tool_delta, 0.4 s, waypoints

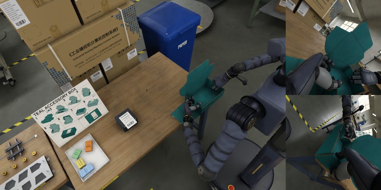R 367 1213 940, -24 90 37, -81 3 -59, 5, tips 13 38 123, 23 59 123, 6 59 124, -10 43 55, -22 42 51. L 203 1176 808, 77 13 62, 63 0 -78, 33, tips 20 -14 125, 16 -80 126, 7 -44 73, -9 -40 65, -21 -40 58. Base. Camera 2047, -11 79 60, 99 14 0

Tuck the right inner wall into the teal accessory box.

R513502526501501499495t503509497i500499500m500495498r500500500l500500500 L496500499500500500503t495501500i499499500m500500499r500499499l500500498 B500500500
